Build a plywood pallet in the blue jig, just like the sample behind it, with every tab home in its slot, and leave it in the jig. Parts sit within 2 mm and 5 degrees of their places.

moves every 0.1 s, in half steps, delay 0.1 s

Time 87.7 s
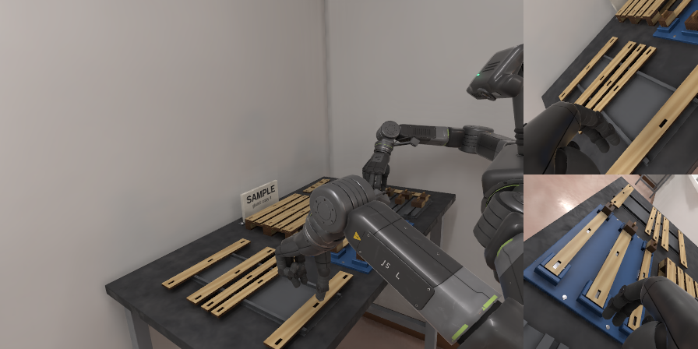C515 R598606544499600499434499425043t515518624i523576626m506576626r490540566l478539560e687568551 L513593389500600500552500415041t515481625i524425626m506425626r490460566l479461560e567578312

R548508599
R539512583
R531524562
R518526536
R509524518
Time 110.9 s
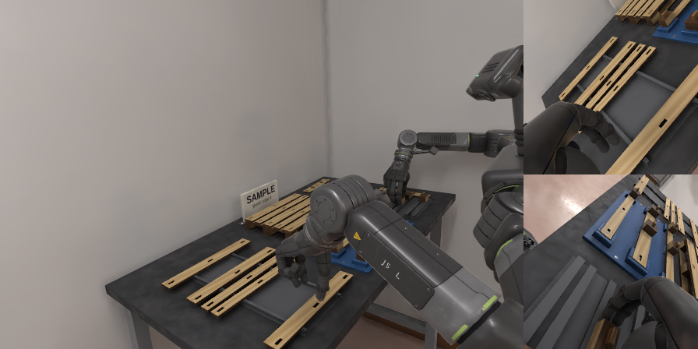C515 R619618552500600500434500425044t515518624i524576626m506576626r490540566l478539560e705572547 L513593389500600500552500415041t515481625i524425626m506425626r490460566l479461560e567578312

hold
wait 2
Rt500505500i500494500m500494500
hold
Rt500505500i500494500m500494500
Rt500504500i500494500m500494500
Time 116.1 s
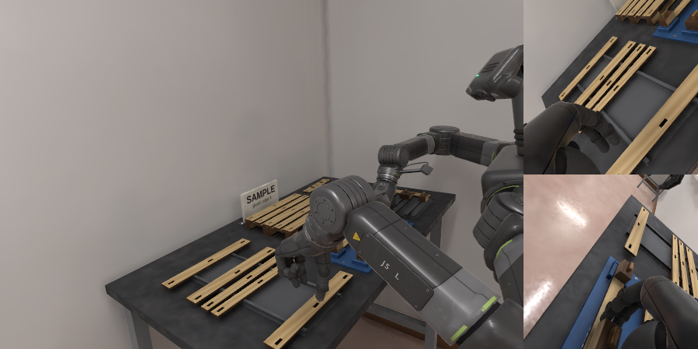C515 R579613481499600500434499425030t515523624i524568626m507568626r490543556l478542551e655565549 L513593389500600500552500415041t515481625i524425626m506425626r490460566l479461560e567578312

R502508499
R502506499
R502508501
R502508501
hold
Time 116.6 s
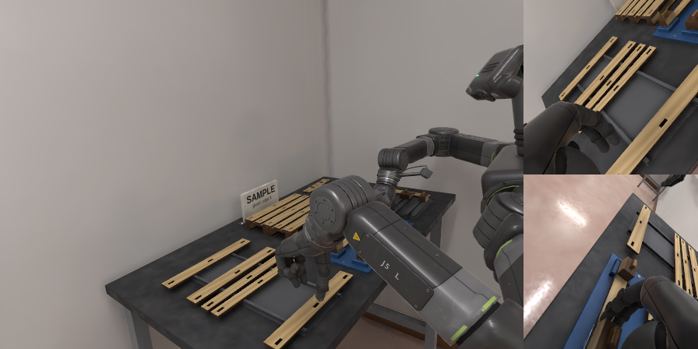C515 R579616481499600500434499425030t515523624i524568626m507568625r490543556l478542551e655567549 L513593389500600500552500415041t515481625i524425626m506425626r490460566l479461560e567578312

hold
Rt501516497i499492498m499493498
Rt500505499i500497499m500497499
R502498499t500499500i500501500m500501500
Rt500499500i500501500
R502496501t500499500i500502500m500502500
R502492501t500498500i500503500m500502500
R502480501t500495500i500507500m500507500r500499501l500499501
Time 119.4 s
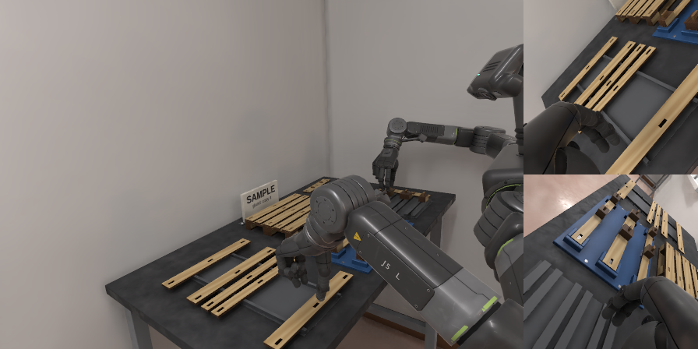C515 R613606562499600499434499425043t515518624i524576626m507576626r490540566l478539559e693569550 L513593389500600500552500415041t515481625i524425626m506425626r490460566l479461560e567578313

R529522567
R517528539
R507526519
R502514506
R502504501
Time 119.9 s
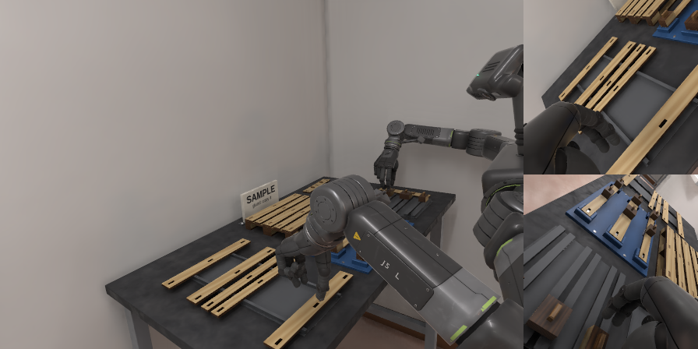C515 R618611575500600499434499425043t515518624i524576626m507576626r490540566l478539559e692571550 L513593389500600500552500415041t515481625i524425626m506425626r490460566l479461560e567578313

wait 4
R499498498
hold
R499498498
R499498498
hold
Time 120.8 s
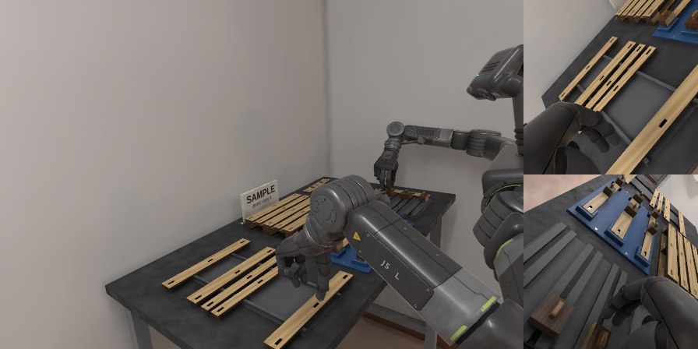C515 R618612575500600500434500425043t515518624i524576626m507576626r490540566l478539559e692571550 L513593389500600500552500415041t515481625i524425626m506425626r490460566l479461560e567578313

hold
hold
R500508500
R499518498
R501524498
R502524499
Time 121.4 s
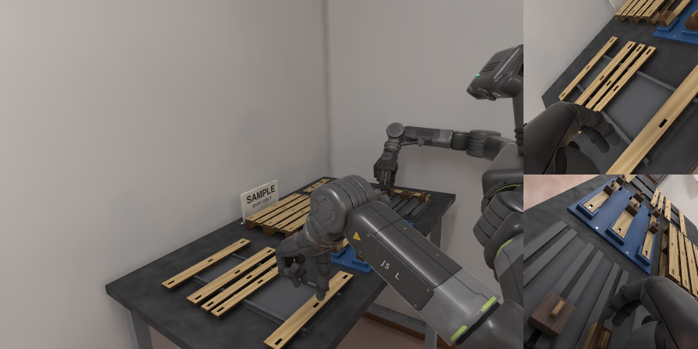C515 R617615574500600500434500425043t515518624i524576626m507576626r490540566l478539559e692572550 L513593389500600500552500415041t515481625i524425626m506425626r490460566l479461560e567578313

R502518499
R500512500
R500504500
hold
hold
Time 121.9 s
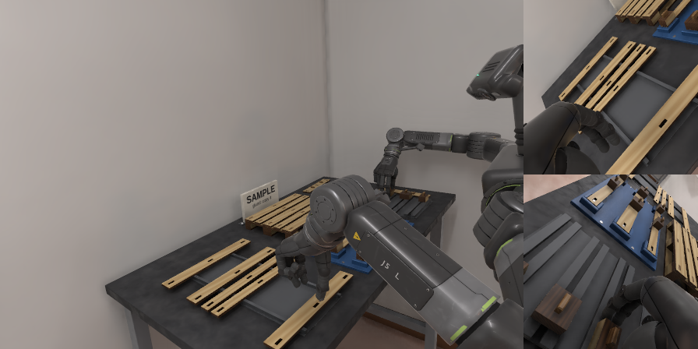C515 R617618575500600500434500425043t515518624i524576626m507576626r490540566l478539559e692573550 L513593389500600500552500415041t515481625i524425626m506425626r490460566l479461560e567578313

Rt500503500i500496500m500496500
Rt500505500i500494500m500494500
Rt500505500
Rt500505500i500494500m500494500
Rt500499500i500494500m500494500
Rt500504499i500497499m500497499
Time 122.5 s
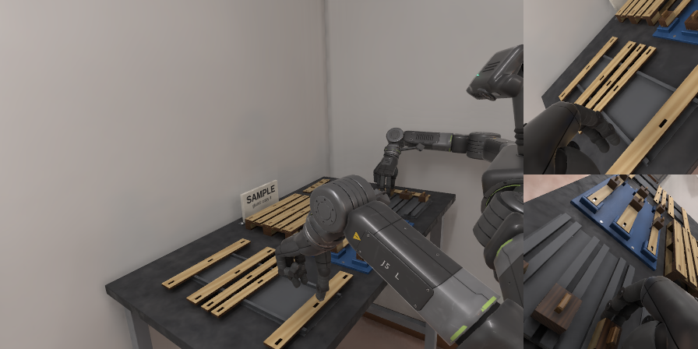C515 R617618575500600500434500425033t515521625i524570626m507570626r490540566l478539559e692573550 L513593389500600500552500415041t515481625i524425626m506425626r490460566l479461560e567578313

Rt501513497i499495498m500495497r500500497l501500498
Rt502523495i499494498m499494497
Rt502522495i499492498m499492497r500500497l501500497
Ri499490498m499490497r500500497
Rr500500497l500500498
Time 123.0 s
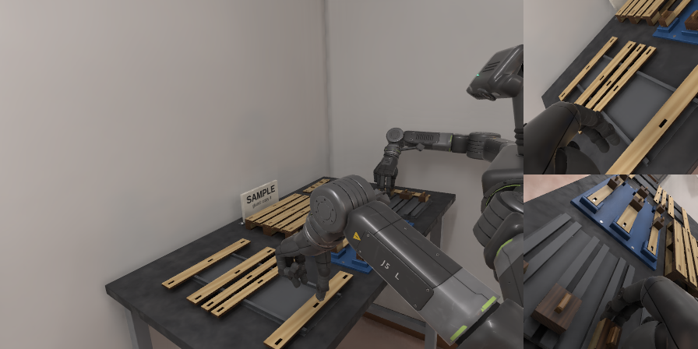C515 R617618575500600500434500425031t515523624i524569625m506569625r490540564l479539557e692573550 L513593389500600500552500415041t515481625i524425626m506425626r490460566l479461560e567578313

Rr500500497l500500498
Rr500500497l500500498
hold
R502490499r500501497l500501498
R502476499e499486502
R495460495e498480501
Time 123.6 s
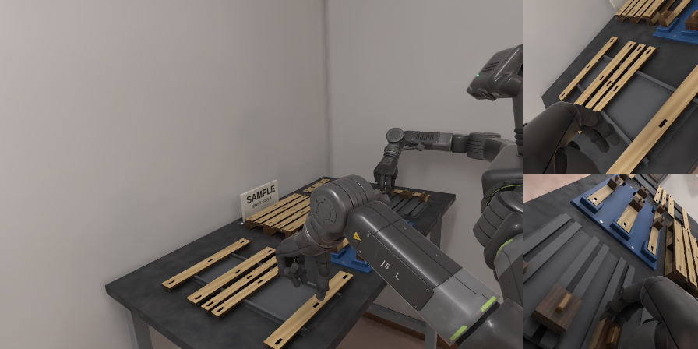C515 R617617575500600500434500425031t515523624i524569625m506569625r490540558l479540553e692572550 L513593389500600500552500415041t515481625i524425626m506425626r490460566l479461560e567578313

R484450486r499501499l500501498
R462454469
R441472450
R427488437r500501499
R419496433e458496505
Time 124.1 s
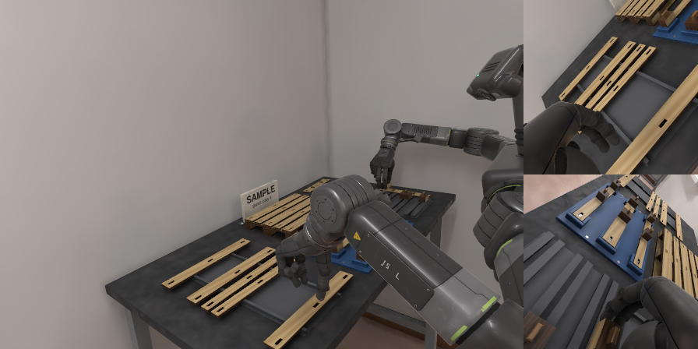C515 R609608567500600500434500425031t515523624i524569625m506569625r490541557l478541551e687570551 L513593389500600500552500415041t515481625i524425626m506425626r490460566l479461560e567578313

R420498435e454494504
R422498434e449496504
R422498434e447496502
R422500434
R422500434
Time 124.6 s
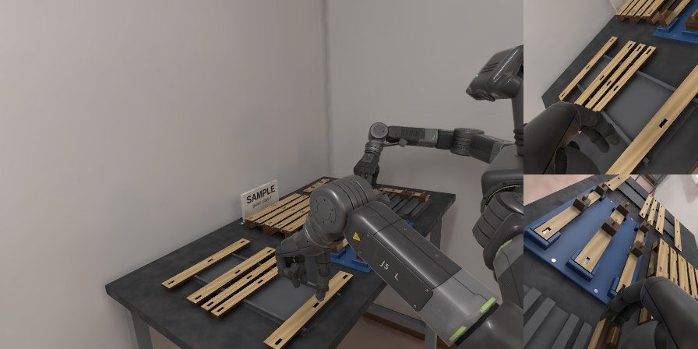C515 R588608551500600500434500425031t515523624i524569625m506569625r490542556l478541551e673569552 L513593389500600500552500415041t515481625i524425626m506425626r490460566l479461560e567579313

R422498434
R430502440
R441508450
R460514467e465500493
R478518481
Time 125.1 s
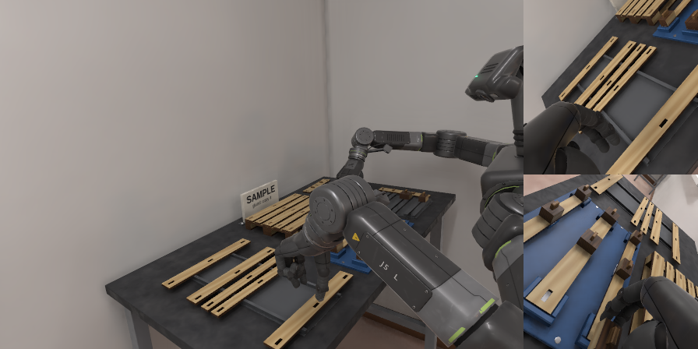C515 R570610536500600500434500425031t515523624i524569625m506569625r490542556l478541551e659569550 L513593389500600500552500415041t515481625i524425626m506425626r490460566l479461560e567579313

R494514491
hold
R502500499
hold
hold
hold
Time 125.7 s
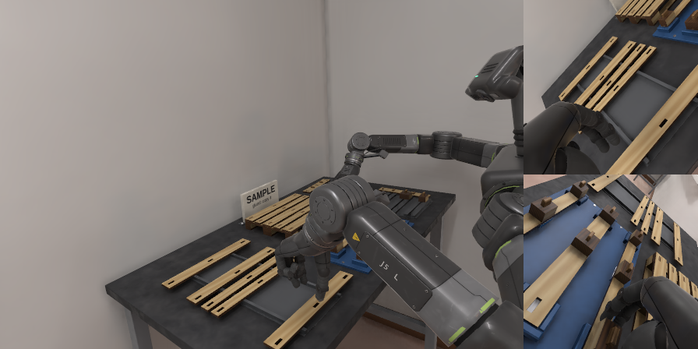C515 R568612535500600500434500425031t515523624i524569625m506569625r490542556l478541551e658570550 L513593389500600500552500415041t515481625i524425626m506425626r490460566l479461560e567579313

hold
R504498501
hold
R504498501
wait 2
R502500501t501520494m500491497r500501499
R502504501498498501500
R501508502
R502508501
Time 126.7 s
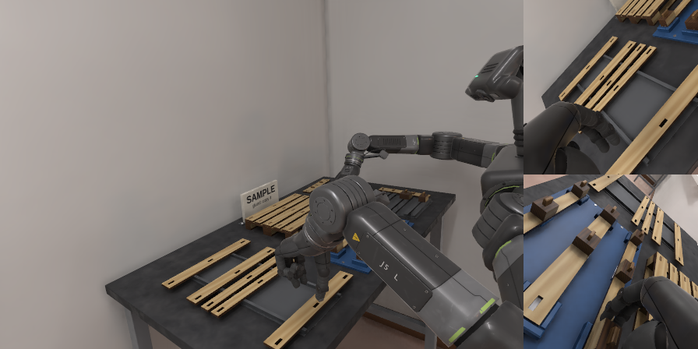C515 R568613535500600499435499424031t515523624i524569625m506569625r490543556l478541551e658570550 L513593389500600500552500415041t515481625i524425626m506425626r490460566l479461560e567579313

R502508499
R504508499
R502508499
R502506501
R502504501
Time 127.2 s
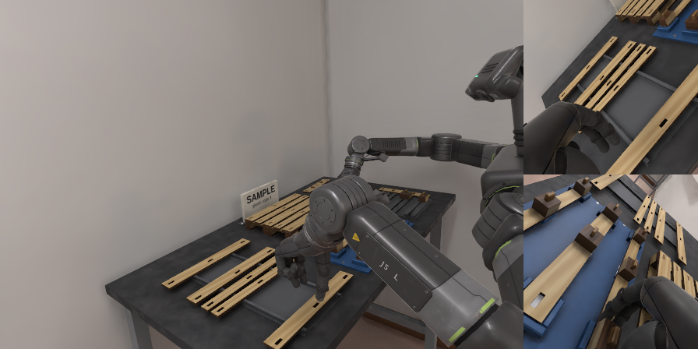C515 R568616535500600499435499424031t514523624i524569625m506569625r490543556l478541551e658572550 L513593389500600500552500415041t515481625i524425626m506425626r490460566l479461560e567579313

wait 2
Rt501510498i499495499m500495499
R502498501t501500500i500499500m500499500
R502496501t500499500i500501500m500501500
Rt500499500i500502500m500502500
R502496499t500499500i500502500m500502500
R502492499t500498500i500503500m500503500
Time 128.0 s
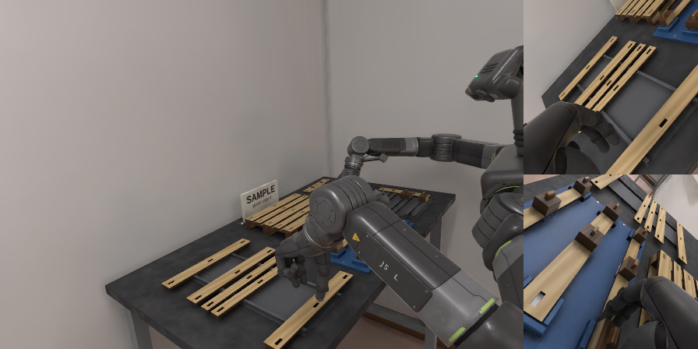C515 R568616535500600499435499424035t515521624i524571626m507571626r490543556l478541551e658572550 L513593389500600500552500415041t515481625i524425626m506425626r490460566l479461560e567579313

R502480499t500496500i500505500m500505500r500499504l500500502
R504464501r500499503l500499503
R507444502t500498500r500498507l501498506
R516430506r500499504l500499504e506464500
R547438520
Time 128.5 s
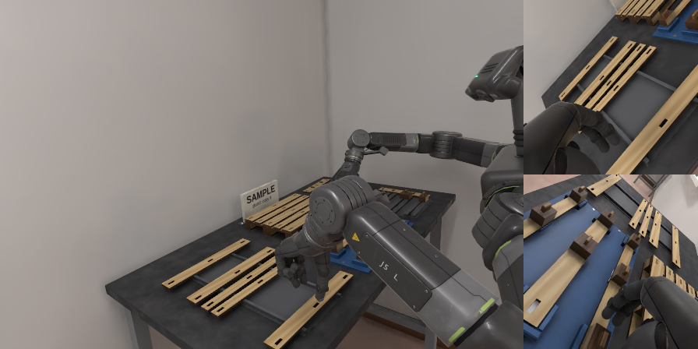C515 R569608535500600499435499424043t515517624i524576626m507576626r490541561l479540555e658570550 L513593389500600500552500415041t515481625i524425626m506425626r490460566l479461560e567579313

R581460538r500500502l500500502
R607488550r500500502
R610502553
R612510552r500500502l500500502e596506501
R609512551e594504495
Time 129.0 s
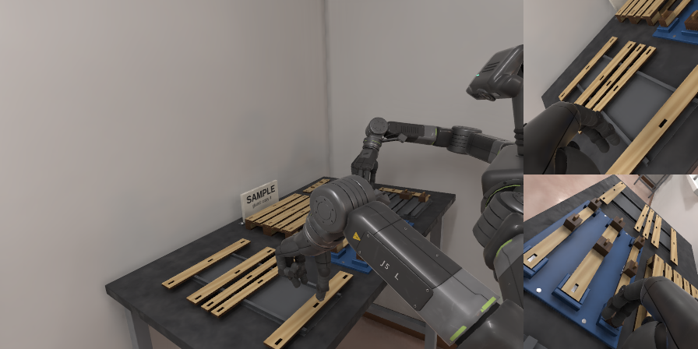C515 R590602545499600499434499424044t515517624i524576626m507576626r490541564l478540558e675567552 L513593389500600500552500415041t515481625i524425626m506425626r490460566l479461560e567578313

R609512551e591504490
R612514552r500500501l501500501
R612512552
R607514550502500499500
R588520542
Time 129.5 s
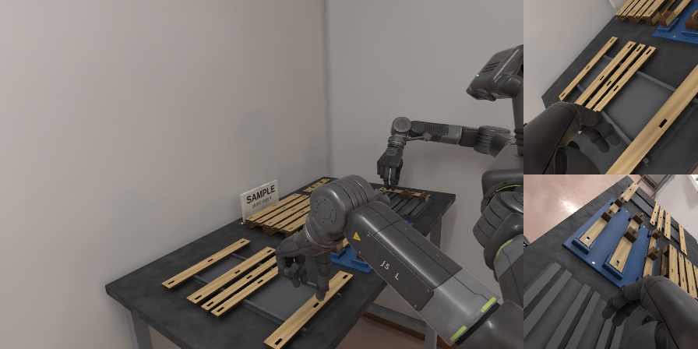C515 R620606559499600500434499424044t515517624i524576626m507576626r490541566l479539560e702569548 L513593389500600500552500415041t515481625i524425626m506425626r490460566l479461560e567578313

R569524533
R540528518499500498500
R519526509
R505516503
hold
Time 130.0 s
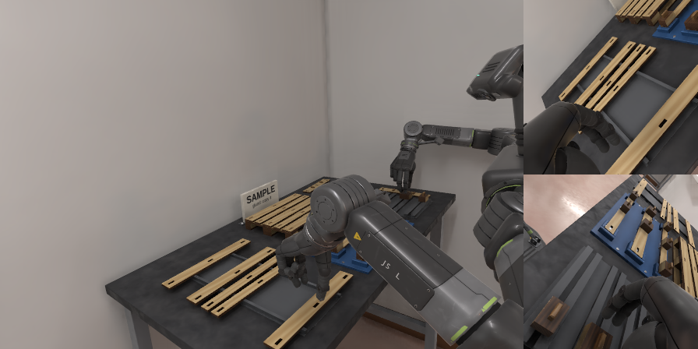C515 R630612564500600500434500425044t515517624i524576626m507576626r490541566l479539560e708571545 L513593389500600500552500415041t515481625i524425626m506425626r490460566l479461560e567578313

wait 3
R498500501
hold
R498500499
hold
hold
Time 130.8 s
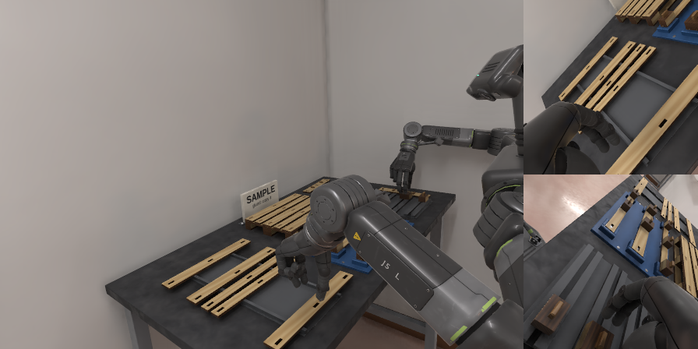C515 R630612564500600500434500425044t515517624i524576626m507576626r490541566l479539560e708571546 L513593389500600500552500415041t515481625i524425626m506425626r490460566l479461560e567578313

hold
R502508499500502500500
R502516499
R502524501
R501524502
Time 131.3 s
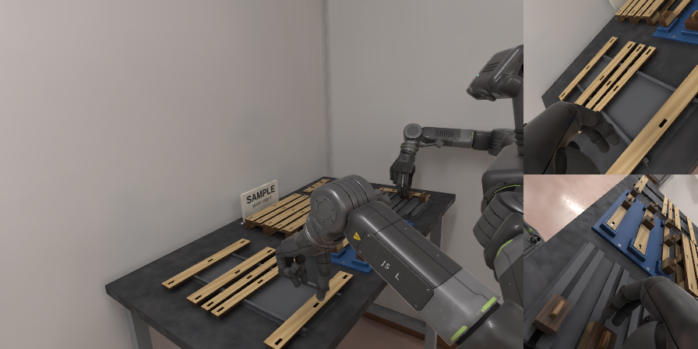C515 R630615564500600500434500425044t515517624i524576626m507576626r490541566l479539560e708572545 L513593389500600500552500415041t515481625i524425626m506425626r490460566l479461560e567578313

R500520500
R500512500
hold
hold
hold
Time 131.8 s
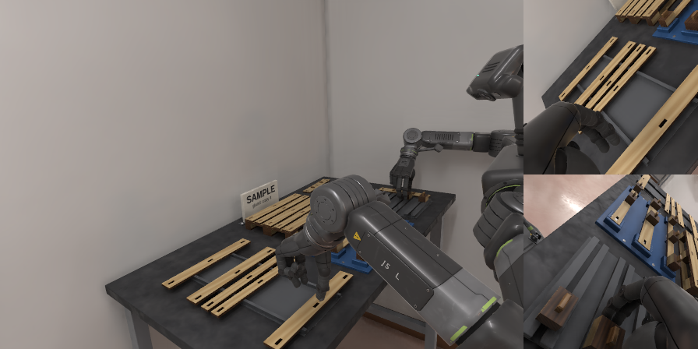C515 R630618564500600500434500425044t515517624i524576626m507576626r490541566l479539560e708572545 L513593389500600500552500415041t515481625i524425626m506425626r490460566l479461560e567578313

Rt500503500i500496499m500496499
Rt500505500i500494499m500494499
Ri500495500
Rt500504500i500496500m500495500
Rt500504500i500496500m500496500
Rt500499500i500495500m500501500
Rt501504499i499499499m500499499l500500499
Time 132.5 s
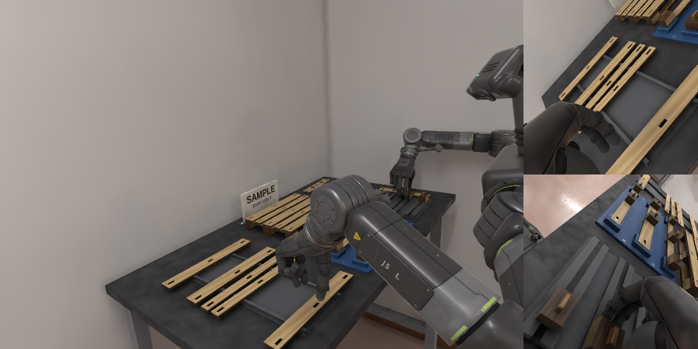C515 R630618564500600500434500425033t515521624i524570625m507570625r490541566l479539560e708572545 L513593389500600500552500415041t515481625i524425626m506425626r490460566l479461560e567578313

Rt501512497i499496499m499495498r500500498l500500498
Rt502521495i499493498m499491497r500500497l500500497
Ri499491498
Ri499490498m500491497r500500497l501500497
Rr500500497
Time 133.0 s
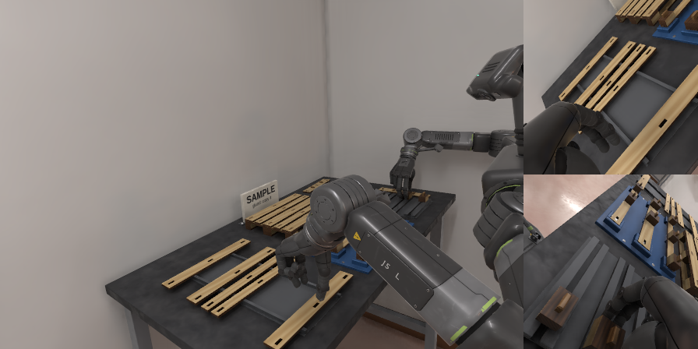C515 R630618564500600500434500425031t515524624i524570625m506570625r490541563l479540557e708572545 L513593389500600500552500415041t515481625i524425626m506425626r490460566l479461560e567578313

Rl501501498
Rr500500497l500500498
hold
Rr500501497l500500498
R500492500
R500476500
R494458491r499501498l500501498
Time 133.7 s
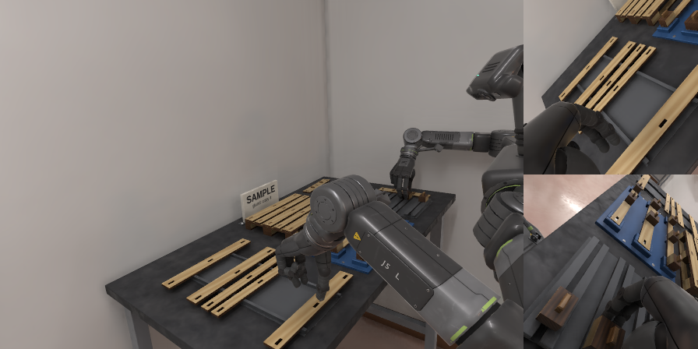C515 R630617564500600500434500425031t515523624i524569625m506569625r490541558l479540553e708572545 L513593389500600500552500415041t515481625i524425626m506425626r490460566l479461560e567578313

R480448479e491484505
R457454458e483484507
R433472435e466490513
R418490421e457496516
R414500414 Le502496499
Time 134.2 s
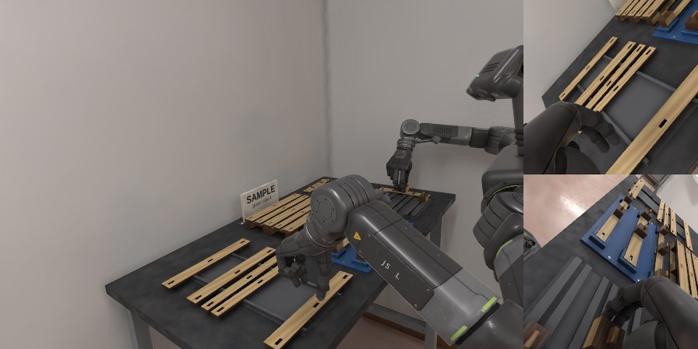C515 R620608554500600500434500425031t515523624i524569625m506569625r490542556l478541551e702569548 L513593389500600500552500415041t515481625i524425626m506425626r490460566l479461560e567579313

R414498414
R414498414
R415502416
R413500416
R421502422
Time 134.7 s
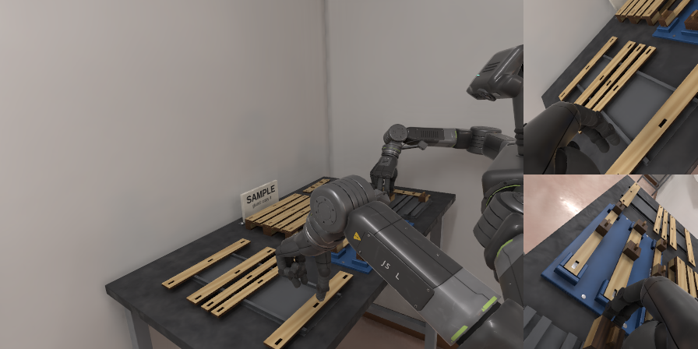C515 R598608533500600500434500425031t515523624i524569625m506569625r490542556l478541551e685569551 L513593389500600500552500415041t515481625i524425626m506425626r490460566l479461560e567578313

R435506435
R456514454
R476518471
R491516488
R497508497
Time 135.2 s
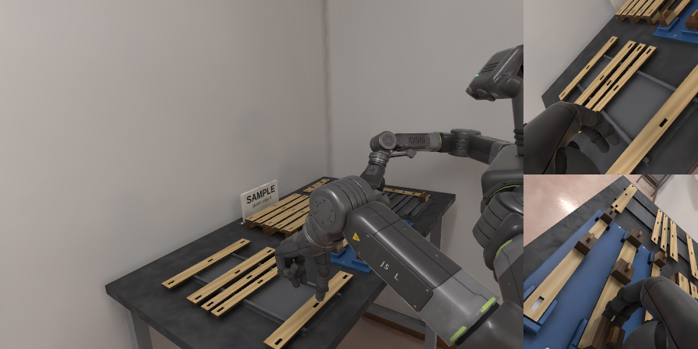C515 R585611520500600500434500425031t515523624i524569625m506569625r490542556l478541551e674570552 L513593389500600500552500415041t515481625i524425626m506425626r490460566l479461560e567578313

Rt500518496r500501499l500501500
hold
hold
hold
hold
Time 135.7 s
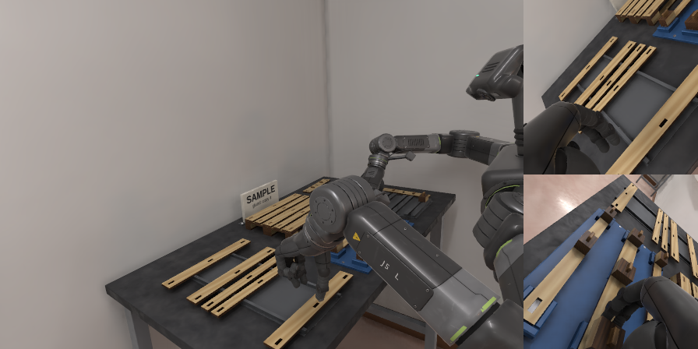C515 R585612520500600500434500425031t514523624i524569625m506569625r490543556l478542551e674570552 L513593389500600500552500415041t515481625i524425626m506425626r490460566l479461560e567578313

R505498503
Re504492501
hold
Rt503519495
hold
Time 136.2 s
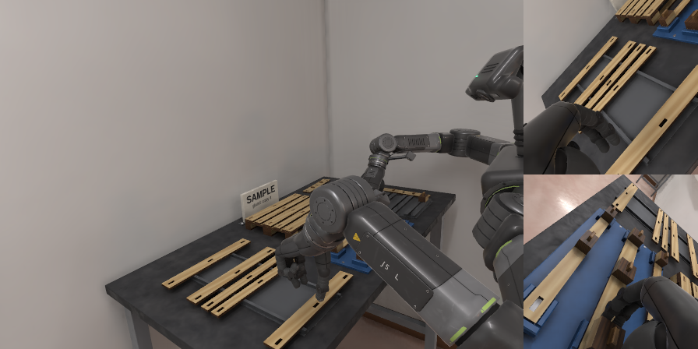C515 R585612520500600500434500425031t514523624i524569625m506569625r490543556l478542551e675569552 L513593389500600500552500415041t515481625i524425626m506425626r490460566l479461560e567578313

hold
R501502498499502502500
R499506498499506502500
R499508498
R502508499
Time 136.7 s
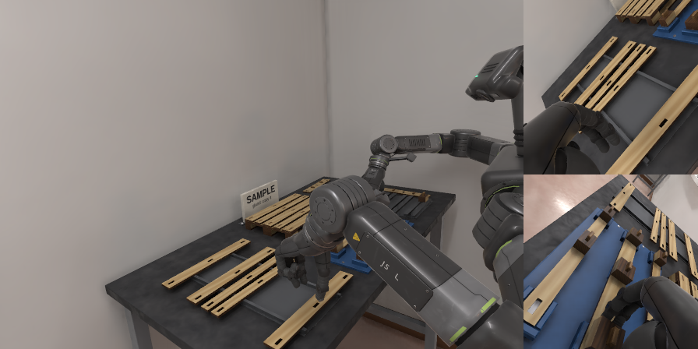C515 R585613520499600499432499427031t514523624i524569625m506569625r490543556l478542551e675570552 L513593389500600500552500415041t515481625i524425626m506425626r490460566l479461560e567578313

R502508499
R502508501
R502508501
R502508499
hold
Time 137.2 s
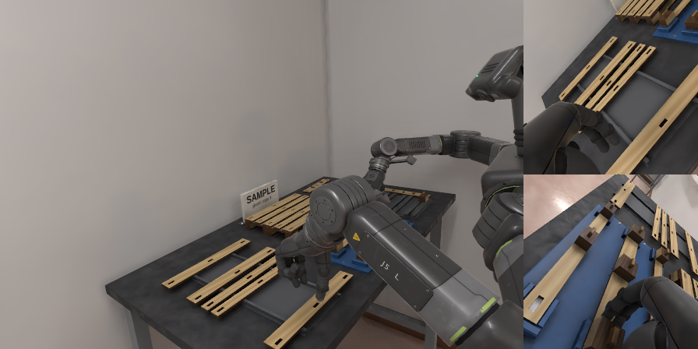C515 R585615520499600500432499427031t514523624i524569625m506569625r490543556l478542551e676571552 L513593389500600500552500415041t515481625i524425626m506425626r490460566l479461560e567578313

hold
Rt502514497i499493498m500493498
R502498499t501505499i500498499m500498499
Rt500499500i500501500m500501500
R502496501t500499500i500501500
Rt500498500i500502500m500502500
R502492501t500498500i500503500m500502500
R502482499t500496500i500504500m500504500
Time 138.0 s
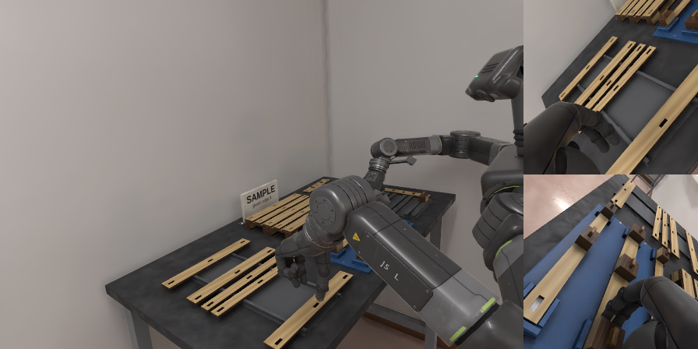C515 R585615520499600499432499427035t514521624i524571625m507571625r490543556l478542551e676571552 L513593389500600500552500415041t515481625i524425626m506425626r490460566l479461560e567578313

R502466499t500497500i500504500r500499501l500499501
R505444503t501498500r500499502l500500503
R513430509r500500505l500499503
R542438526m500501500r500499504l501498506e537478498
R574460542r500498507e569486496
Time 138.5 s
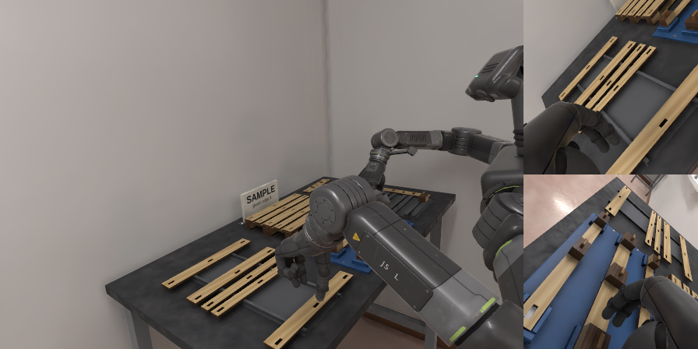C515 R586604521499600500432499427042t515518624i524575625m507575625r490542559l478541554e678567552 L513593389500600500552500415041t515481625i524425626m506425626r490460566l479461560e567578313

R598486556500498500500r500499505l500500503e593498491
R603504559r500499505l500500502e598510486
R606512560r500500502e596512480
R601512559499498498500l501499502e589510476
R604514561e585508470
